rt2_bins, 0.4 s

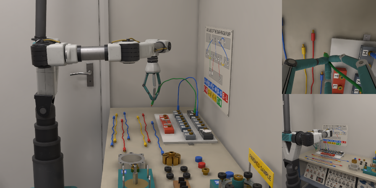R 584 102 113, 3 -3 -100, 89 -45 4, 1, tips 0 -8 198, 7 1 201, -6 1 201. Base. Camera 350 -1933 583, 8 97 -21, 100 -8 0

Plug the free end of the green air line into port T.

0 153 77 131 90 63 134 241 128 131 127 125 126 126 132 126 126 128 128 128
